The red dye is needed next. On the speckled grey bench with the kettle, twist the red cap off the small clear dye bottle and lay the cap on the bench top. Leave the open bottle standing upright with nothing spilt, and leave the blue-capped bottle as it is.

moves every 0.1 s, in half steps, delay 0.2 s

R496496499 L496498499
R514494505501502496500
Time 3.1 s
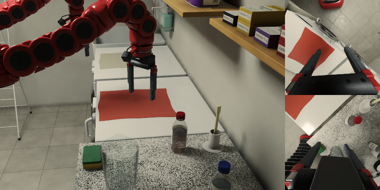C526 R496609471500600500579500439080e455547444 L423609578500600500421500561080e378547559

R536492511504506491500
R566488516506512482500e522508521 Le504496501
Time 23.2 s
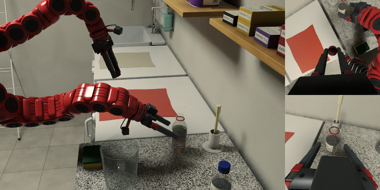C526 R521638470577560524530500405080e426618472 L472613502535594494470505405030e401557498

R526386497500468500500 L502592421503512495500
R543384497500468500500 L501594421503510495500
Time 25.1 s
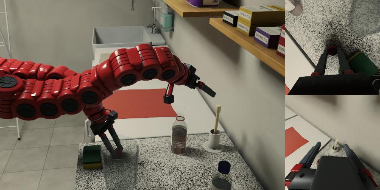C526 R547604471558560555569500427080e461581428 L474666465540591489451511413030e398592475

hold
L494494501
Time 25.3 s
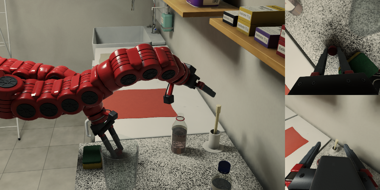C526 R547604471558560555569500427080e461581428 L474666465540591489451511413046e398592475

L491478504e504470491
L487458505e502430485
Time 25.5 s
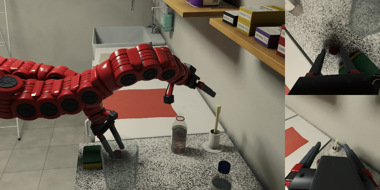C526 R547604471558560555569500427080e461581428 L474666465540591489451511413047e398592475

L485434508e501408487
L489416513e496430493
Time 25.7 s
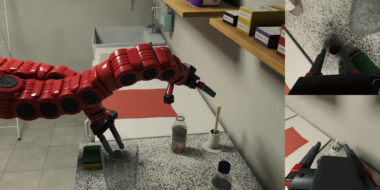C526 R547604471558560555569500427080e461581428 L474663466540591489451511413047e397587474

L501410527e500460508
L513410534
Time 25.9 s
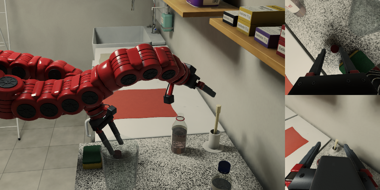C526 R547604471558560555569500427080e461581428 L473658466541591489451511413047e397578473

L519424532
L515442525
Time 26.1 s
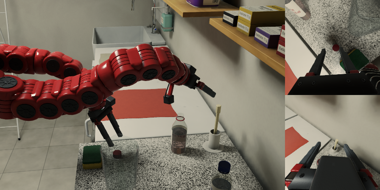C526 R547604471558560555569500427080e461581428 L473650468541591489451511413047e397575475

R498496500 L507466513
hold
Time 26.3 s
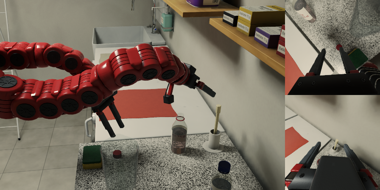C526 R547604471558560555569500427080e461581428 L476642472540591489451511413047e398572477

hold
hold
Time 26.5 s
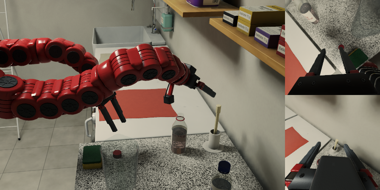C526 R548604471558560555569500427080e461581428 L476641472540591489451511413047e399571478

L496496501
hold
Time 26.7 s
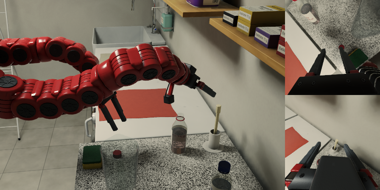C526 R547604471558560555569500427080e461581428 L476641472540591489451511413047e399571478

R496496499
hold
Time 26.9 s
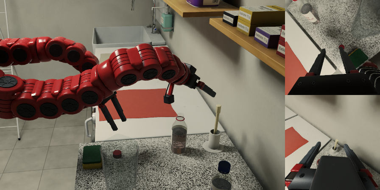C526 R547604471558560555569500427080e461581428 L476641473540591489451511413047e399571478

hold
hold
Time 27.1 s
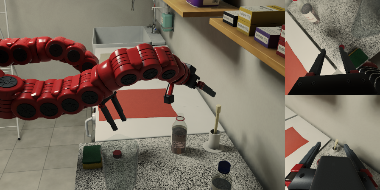C526 R547604471558560555569500427080e461581428 L476641473540591489451511413047e399571478

hold
hold
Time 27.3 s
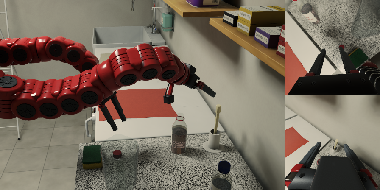C526 R547604471558560555569500427080e461581428 L476641473540591489451511413047e399571478

hold
hold
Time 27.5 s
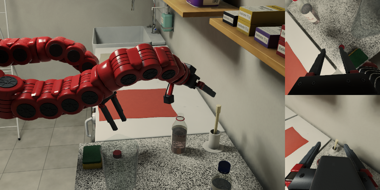C526 R547604471558560555569500427080e461581428 L476641473540591489451511413047e399571478

hold
hold
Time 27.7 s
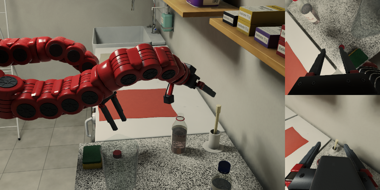C526 R547604471558560555569500427080e461581428 L476641473540591489451511413047e399571478

done
